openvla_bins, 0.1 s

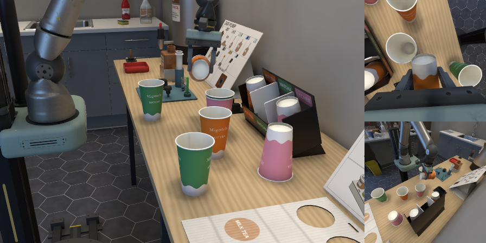R 59 -172 1174, -9 96 28, -100 -9 1, 60. Camera 502, 0 -92 -39

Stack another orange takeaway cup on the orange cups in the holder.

134 121 124 107 114 129 137
